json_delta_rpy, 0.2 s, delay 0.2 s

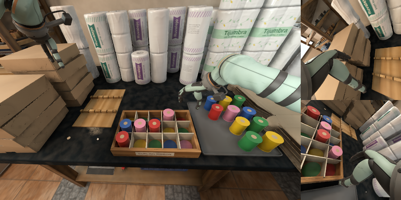R 569 -34 120, 0 0 -100, 44 90 0, 59, tips 13 3 105, 18 75 106, 3 76 106. L 504 452 303, 0 0 -100, -50 -86 0, 81, tips 12 10 103, 18 -89 104, 3 -90 105. Base. Head 14 29. Camera 196 23 449, 73 21 -65, 24 -97 -5

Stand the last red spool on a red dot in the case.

{"right": {"position": {"x": 15.4, "y": -41.5, "z": -1.3}}}
